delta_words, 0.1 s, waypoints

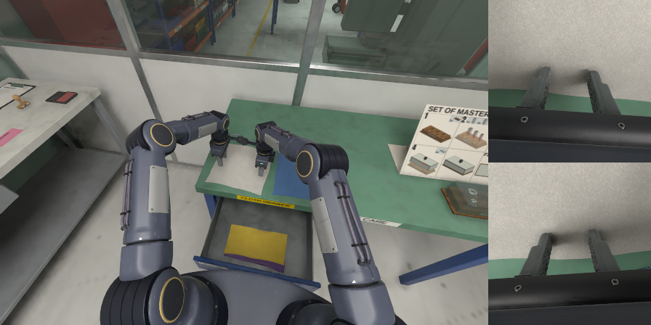R 81 722 563, 0 100 0, 27 0 96, 44. L -99 716 614, 0 100 0, -28 0 -96, 44. Base. Head 10 50. Camera 1586, 0 77 64, 100 0 0

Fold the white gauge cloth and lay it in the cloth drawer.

R left 1 down 5 tipaway 0 L right 1 up 1 tipaway 0 B500500500 E499501
